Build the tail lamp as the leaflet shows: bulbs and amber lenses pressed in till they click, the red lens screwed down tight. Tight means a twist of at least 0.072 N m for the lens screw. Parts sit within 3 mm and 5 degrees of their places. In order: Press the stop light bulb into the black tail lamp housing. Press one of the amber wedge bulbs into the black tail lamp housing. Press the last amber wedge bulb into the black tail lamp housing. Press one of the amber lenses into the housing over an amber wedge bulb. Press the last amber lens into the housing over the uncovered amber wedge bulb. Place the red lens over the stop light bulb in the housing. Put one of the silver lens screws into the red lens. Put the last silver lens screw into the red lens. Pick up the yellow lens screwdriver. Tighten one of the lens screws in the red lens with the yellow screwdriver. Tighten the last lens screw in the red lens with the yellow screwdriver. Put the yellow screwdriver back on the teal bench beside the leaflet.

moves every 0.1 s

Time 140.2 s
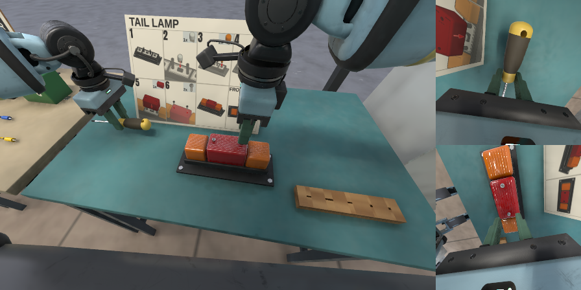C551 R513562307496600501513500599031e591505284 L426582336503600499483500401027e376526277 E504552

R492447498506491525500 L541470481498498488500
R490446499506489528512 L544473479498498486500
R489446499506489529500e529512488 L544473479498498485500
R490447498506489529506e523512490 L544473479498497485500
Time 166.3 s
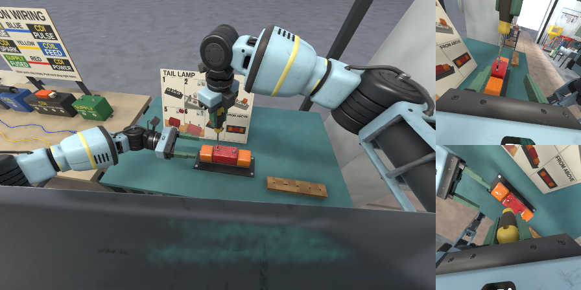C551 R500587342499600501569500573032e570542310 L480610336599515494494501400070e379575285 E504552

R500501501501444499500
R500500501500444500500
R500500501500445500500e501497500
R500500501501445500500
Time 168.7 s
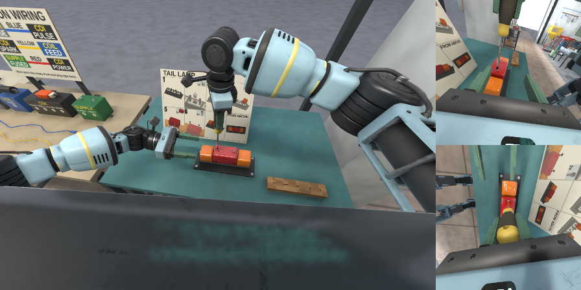C551 R500588342498600500494500600032e570543310 L480610336599516494494501400070e379575285 E504552

R500502500500557499500
R500502500499556499500e499501501
R500502500499556500500
R500502500500556500500
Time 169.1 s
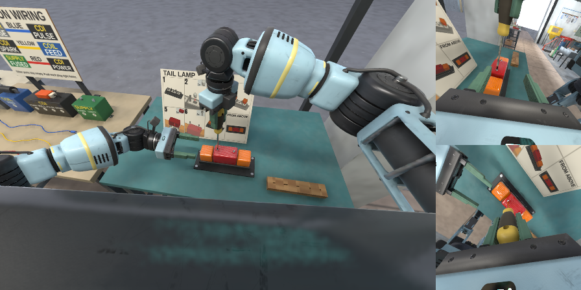C551 R500588342499600501571500571032e570544310 L480610336599515494494500400070e379575285 E504552

R500502500500556499500e498501500
R499502500500557499500
R499502500499559500500
R500502500499559500500e498501500
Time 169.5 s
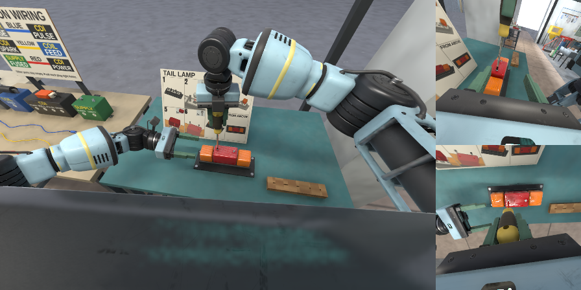C551 R499588342500600501600500504032e569545310 L480610336599515494494501400070e379575285 E504552

R500502500499559500500
R499502500499559500500
R499502501499559500500
R500502501499550500500e498501500
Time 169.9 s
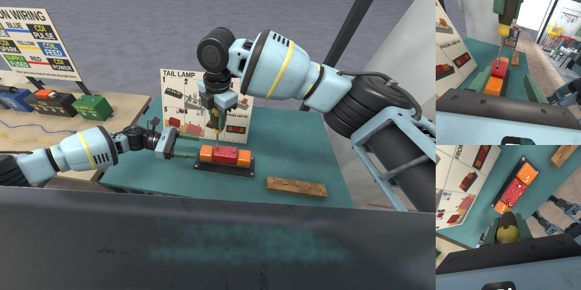C551 R499588342501600500557500418032e568546310 L480610336599515494494501400070e379575285 E504552

R500502500500528500500
hold
hold
hold
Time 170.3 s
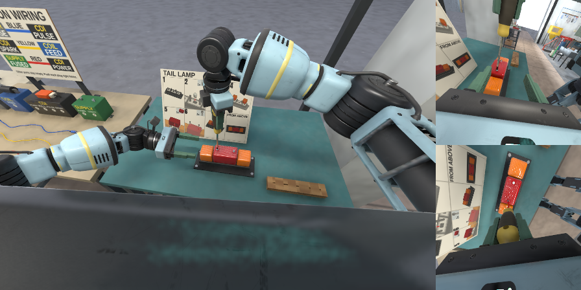C551 R499588342501600500536500407032e568545310 L480610337599515494494501400070e379575285 E504552

R500499500500483500500
R501497500500464500500
R501496499500452500500
R501498499500445500500
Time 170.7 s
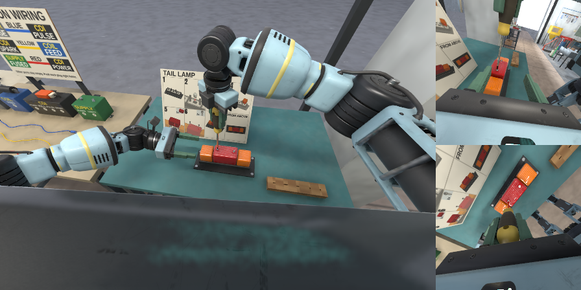C551 R499587342501600500567500425032e568545310 L480610336599515494494501400070e379575285 E504552

R501500500501442500500e502496500
R501500500501442500500
R501499500500442500500
R501500500500442500500
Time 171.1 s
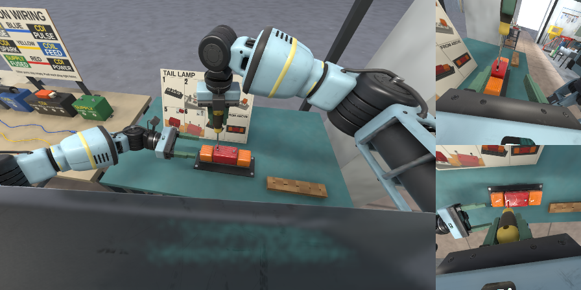C551 R499587342500600501599500514032e569544310 L480610337599515494494501400070e379575285 E504552

R501500501501443500500e502496500
R501500501501444500500
R501500500501444499500
R500500500501444500500
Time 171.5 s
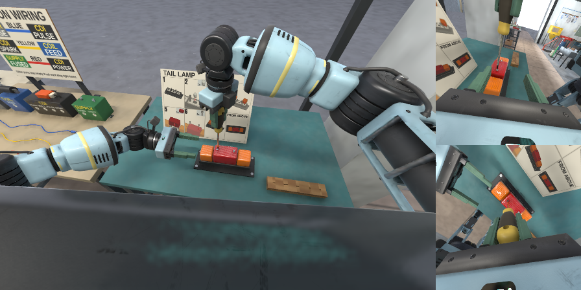C551 R500587342500600501554499584032e570543310 L480610337599515494494501400070e379575285 E504552

R500500501500444500500
R500500501500445500500e500496500
R500500501501445500500
R500499502501444500500
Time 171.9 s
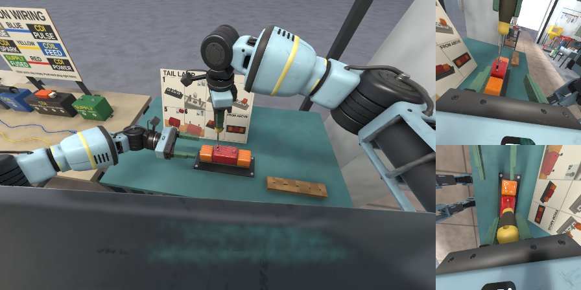C551 R500587343499600500472499596032e570542310 L480610337599515494494501400070e379575285 E504552

R499500501501444500500
R499500500501445500500
R499500500501444500500e499497500
R499500500500444500500
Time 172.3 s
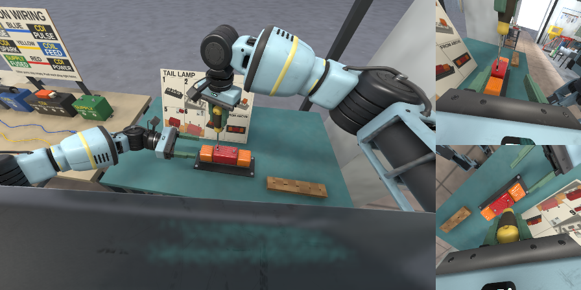C551 R499587343499600500410499543032e569542310 L480610337599515494494501400070e379575285 E504552

R499500500500444500500
R499500500501443500500
R499501500501450500500e500498501
R500504500500466500500
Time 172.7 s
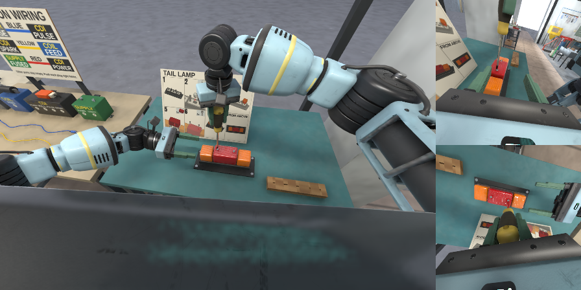C551 R499587343500600499407499463032e569542310 L480610336599515494494501400070e379575285 E504552

R500505500500493500500
R501502500500527500500
R501502501500550500500
R501502501500557500500e502501499
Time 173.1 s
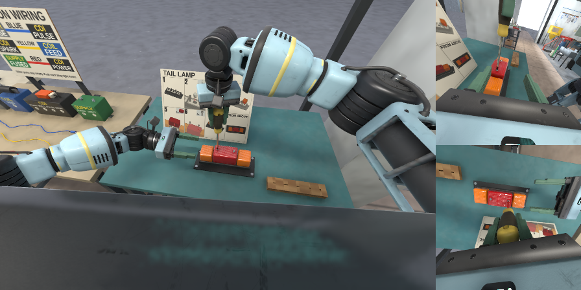C551 R499588343499600499401499490032e569543310 L480610336599516494494501400070e379575285 E504552

R501502501500557500500
R501502500500557500500
R501502500500556500500e503501500
R501502500500556500500
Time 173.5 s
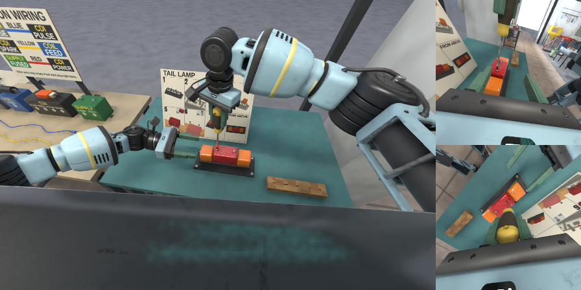C551 R499588343499600500426499568032e570543310 L480610336599515494494500400070e379575285 E504552

R501502500499557500500
R501502500500557500500
R501502500500556500500e501500500
R501502500499556500500
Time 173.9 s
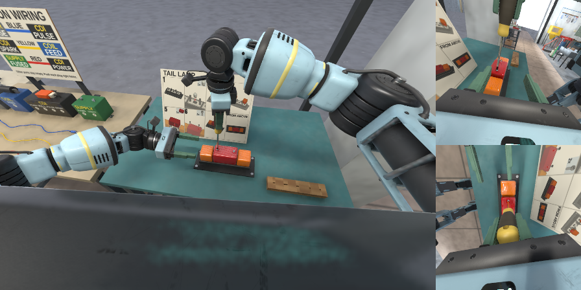C551 R500588342499600500502500600032e570544310 L480610337599515494494501400070e379575285 E504552

R500502500499557500500
R500502500500557499500
R500502500500556499500e498500500
R500502500500557499500
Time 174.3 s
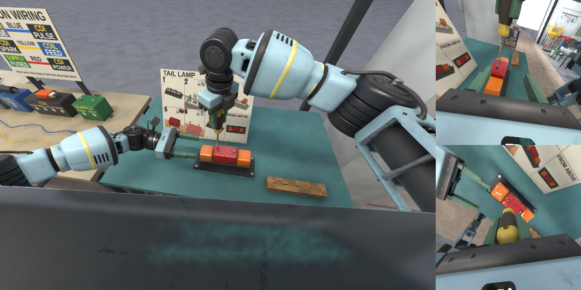C551 R499588342499600501576500565032e570544310 L480610337599515494494501400070e379575285 E504552

R500502500499559500500
R500502500499560500500e498502501
R500502500499559499500
R499502500499559499500
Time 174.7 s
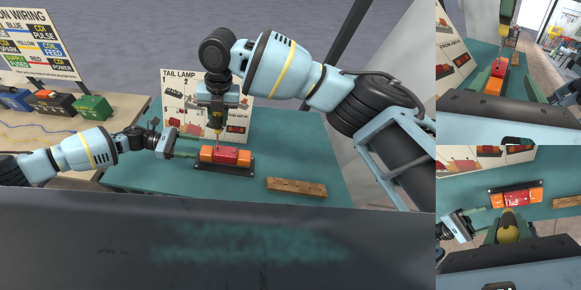C551 R499588342500600500598500482032e569545310 L480610336599515494494500400070e379575285 E504552

R500502500499560499500
R500502500499559500500e498502500
R500502501499557500500
R500502501499539500500
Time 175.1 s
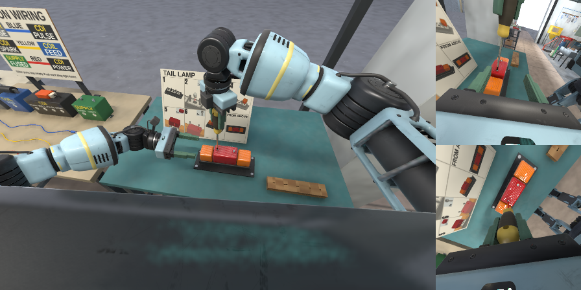C551 R499588342500600500558500418032e568546310 L480610337599515494494501400070e379575285 E504552

R500502500500516499500
hold
hold
R501499500500483500500
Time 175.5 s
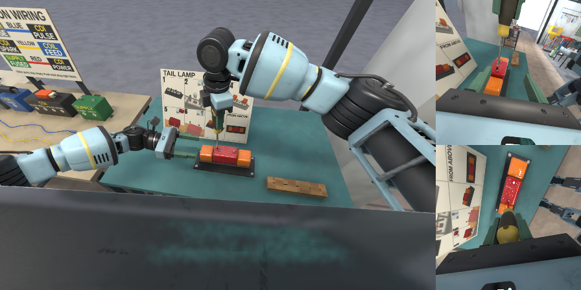C551 R499588342501600500536500407032e567547310 L480610336599515494494501400070e379575285 E504552

R501497500500464500500
R501496499500452500500e502494500
R501498499501446500500e502493500
R500500499501442500500
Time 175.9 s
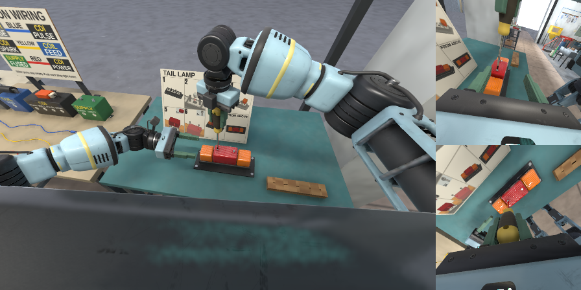C551 R499587342501600500581500441032e568545310 L480610336599515494494501400070e379575285 E504552

R501500500500442500500
R501500500500442500500
R501500500501442500500e502497500
R501500500501443500500
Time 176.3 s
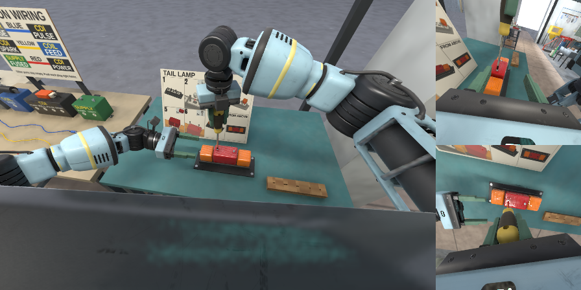C551 R499588342500600501593500536032e569544310 L480610337599515494494501400070e379575285 E504552

R501499501501444500500
R501500501500444499500
R501500501501444499500e501496501
R500500501501444500500
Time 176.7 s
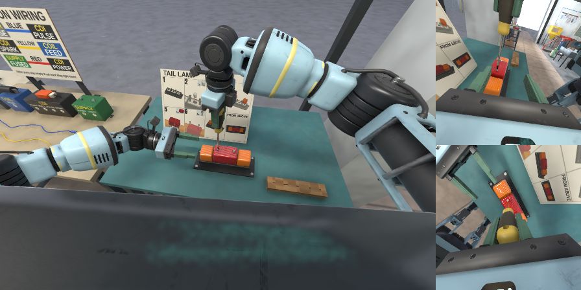C551 R500587342500600501534499594032e570543310 L480610336599515494494501400070e379575285 E504552

R500500501500445500500
R500499501500445500500
R500500501501444500500e500497500
R500500501501444500500
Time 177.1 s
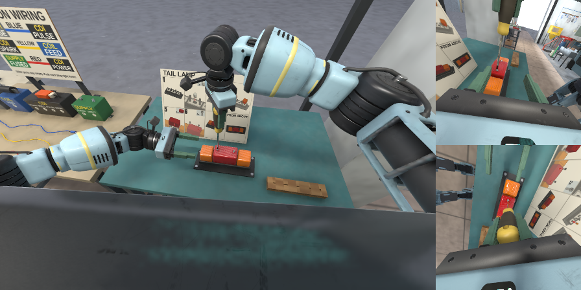C551 R500587343499600500453500588032e570543310 L480610336599515494494501400070e379575285 E504552

R499500500501444500500
R499500500500445500500
R499500501500445500500e498497500
R499500500501444500500
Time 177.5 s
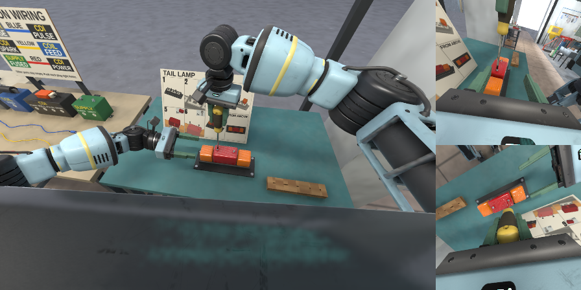C551 R499587343499600499403500523032e569542310 L480610336599515494494501400070e379575285 E504552

R499500500501443500500
R499501500500450500500
R499504500500466500500
R500505500500492500500
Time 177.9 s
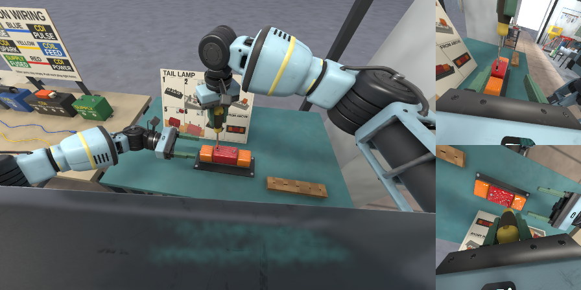C551 R499588343500600499409499457032e568543310 L480610336599515494494501400070e379575285 E504552

R501503500500527500500e502500500
R501502500500550500500
R501502500500557500500
R501502500500557500500e502501500
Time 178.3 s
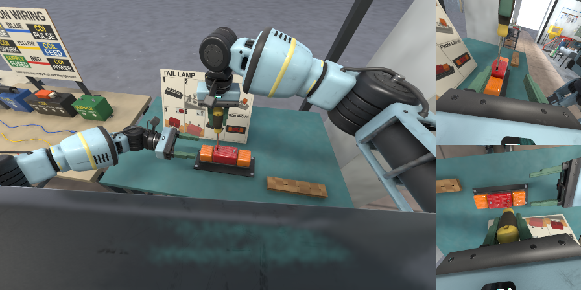C551 R499588343499600499401499511032e569543310 L480610336599515494494501400070e379575285 E504552

R501502501499557500500
R501502501499557500500
R501502500500557500500
R501502499500557500500e503500500
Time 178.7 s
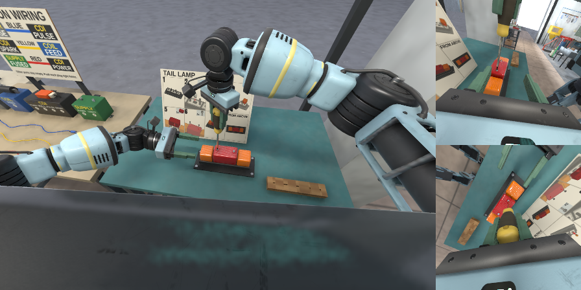C551 R499588343499600500442500582032e569544310 L480610336599515494494501400070e379575285 E504552

R501502500500557500500
R501502500500557500500
R500502500500557500500
R500502500499557500500e499501500
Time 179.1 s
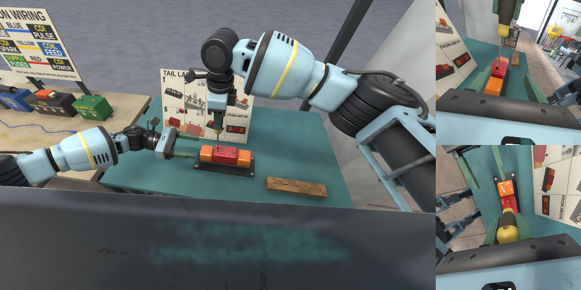C551 R500588342499600501523500597032e570545310 L480610336599515494494501400070e379575285 E504552

R500502500499557499500
R500502499500557499500
R500502499500557500500
R500502500499559500500e499502500
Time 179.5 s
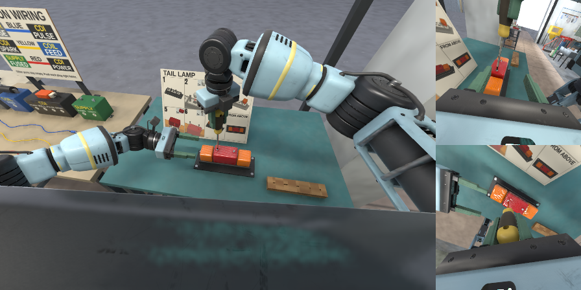C551 R499588342500600501588500547032e569546310 L480610336599515494494501400070e379575285 E504552

R500502501499560500500
R499502500499559500500
R499502500500559499500
R499502500499560500500e498501500
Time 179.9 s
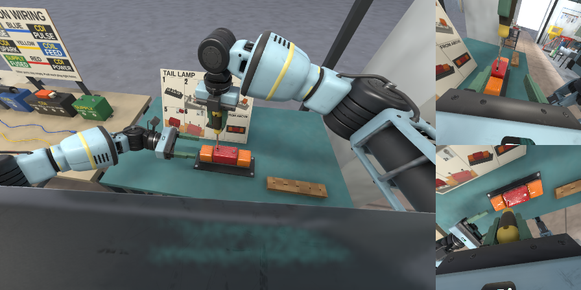C551 R499588342500600500596500472032e568547310 L480610336599515494494501400070e379575285 E504552

R500502501499560500500
R500502501499558500500
R500502501500540500500
R500502500500516500500
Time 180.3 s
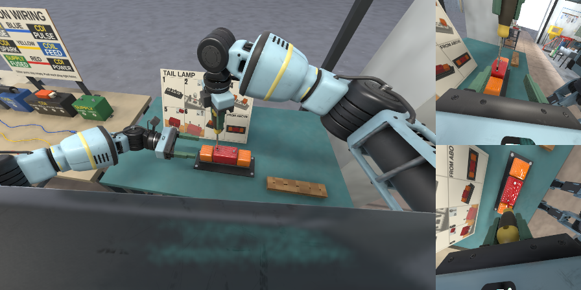C551 R499588342500600500539499408032e567548310 L480610336599515494494501400070e379575285 E504552

hold
hold
R500499500500483500500
R500497500500465500500e502491501
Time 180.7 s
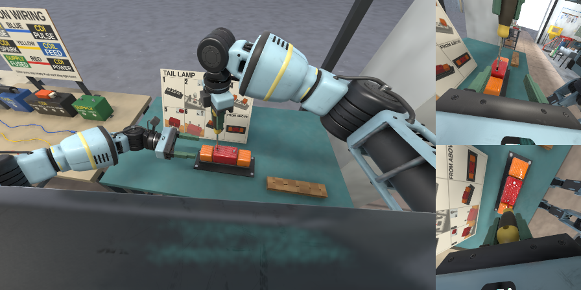C551 R499588342500600500540500408032e567548310 L480610336599515494494501400070e379575285 E504552

R501496499500453500500e504483501
R501497499501445500500e503486500
R501499499501442500500
R501501500500442500500
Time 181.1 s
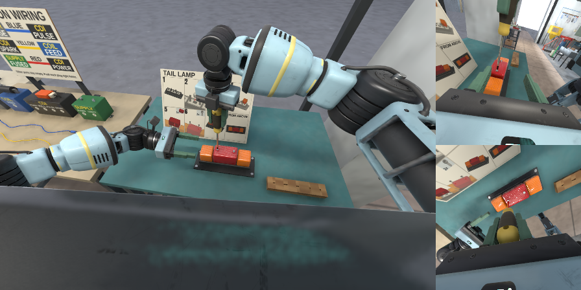C551 R499587342501600501596500471032e569543310 L480610337599515494494501400070e379575285 E504552

R501501501500442500500
R501499501501442500500e502497500
R501499500501443500500
R501500500501444499500
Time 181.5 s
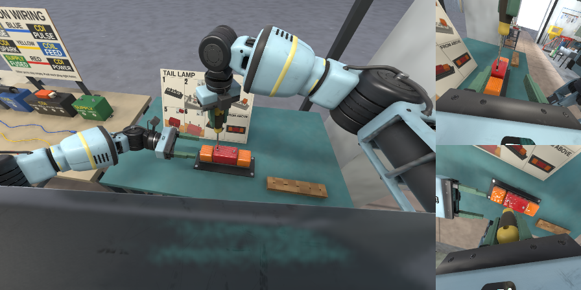C551 R499587342500600501584500555032e569542310 L480610336599515494494501400070e379575285 E504552

R501501501500444499500
R500500501500444500500e501497500
R500500501500444500500
R501500501501444500500
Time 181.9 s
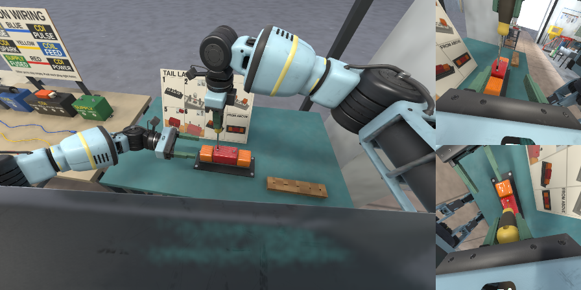C551 R500588342500600500514500599032e570542310 L480610336599515494494501400070e379575285 E504552

R500500500501445500500
R500499501501445500500e500498500
R499500501500444500500
R499500501500444500500
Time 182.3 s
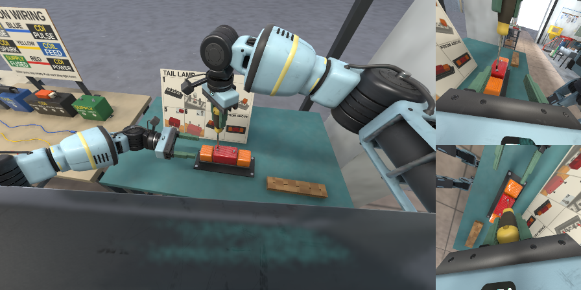C551 R500587343499600500435499576032e570542310 L480610336599515494494501400070e379575285 E504552

R499500500501444500500e500498500
R499499500501444500500
R500499500500444500500
R500500500500443500500
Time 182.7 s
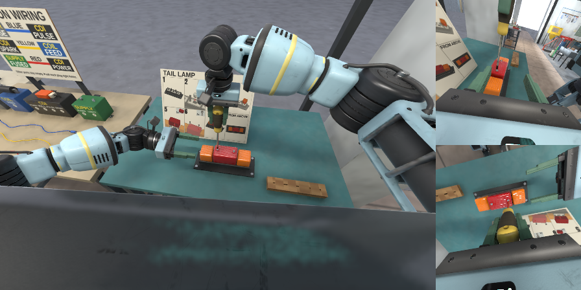C551 R499587343499600499400499501032e569542310 L480610336599515494494501400070e379575285 E504552

R499502500501450500500e500499500
R499504500501466500500
R500504500500492500500
R501503500500526500500
